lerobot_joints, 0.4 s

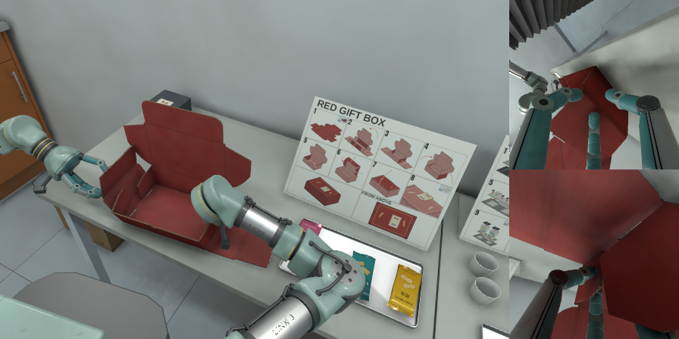R joints 78 37 -73 121 -158 106 134, 542 -115 40, 54 15 -83, -5 99 15, 0, tips 0 -6 145, 6 7 144, -4 6 145. L joints 69 60 -65 95 -72 82 82, 484 201 77, -3 -84 -54, 16 53 -84, 40, tips 0 28 147, 24 -14 147, -24 -13 147. Torso joints 189. Base. Camera -19 -334 746, 72 17 -67, 28 -96 6
{"right_j1.pos": 77.5, "right_j2.pos": 37.5, "right_j3.pos": -72.9, "right_j4.pos": 120.7, "right_j5.pos": -158.1, "right_j6.pos": 106.2, "right_j7.pos": 134.0, "right_grip.pos": 0, "right_thumb_x.pos": 0.0, "right_thumb_y.pos": -5.7, "right_thumb_z.pos": 144.5, "right_index_x.pos": 5.6, "right_index_y.pos": 6.8, "right_index_z.pos": 144.4, "right_middle_x.pos": -3.5, "right_middle_y.pos": 6.4, "right_middle_z.pos": 145.3, "left_j1.pos": 69.4, "left_j2.pos": 60.1, "left_j3.pos": -65.0, "left_j4.pos": 94.8, "left_j5.pos": -72.1, "left_j6.pos": 82.4, "left_j7.pos": 82.0, "left_grip.pos": 28, "left_thumb_x.pos": 0.0, "left_thumb_y.pos": 27.9, "left_thumb_z.pos": 146.6, "left_index_x.pos": 24.5, "left_index_y.pos": -14.1, "left_index_z.pos": 146.5, "left_middle_x.pos": -23.7, "left_middle_y.pos": -13.5, "left_middle_z.pos": 146.6, "t1.pos": 188.8, "forward.pos": 0.0, "left.pos": 0.0, "turn_left.pos": 0.0}

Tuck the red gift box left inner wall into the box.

{"right_j1.pos": 76.8, "right_j2.pos": 37.2, "right_j3.pos": -73.2, "right_j4.pos": 119.7, "right_j5.pos": -157.6, "right_j6.pos": 105.8, "right_j7.pos": 133.7, "right_grip.pos": 28, "right_thumb_x.pos": 0.0, "right_thumb_y.pos": 22.2, "right_thumb_z.pos": 124.2, "right_index_x.pos": -25.0, "right_index_y.pos": -15.0, "right_index_z.pos": 113.8, "right_middle_x.pos": 27.8, "right_middle_y.pos": -17.0, "right_middle_z.pos": 111.7, "left_j1.pos": 65.6, "left_j2.pos": 57.0, "left_j3.pos": -62.1, "left_j4.pos": 100.5, "left_j5.pos": -69.6, "left_j6.pos": 72.5, "left_j7.pos": 84.1, "left_grip.pos": 63, "left_thumb_x.pos": 0.0, "left_thumb_y.pos": 50.1, "left_thumb_z.pos": 146.7, "left_index_x.pos": 44.0, "left_index_y.pos": -25.2, "left_index_z.pos": 146.7, "left_middle_x.pos": -52.7, "left_middle_y.pos": -30.4, "left_middle_z.pos": 144.2, "t1.pos": 188.5, "forward.pos": 0.0, "left.pos": -0.1, "turn_left.pos": 0.0}
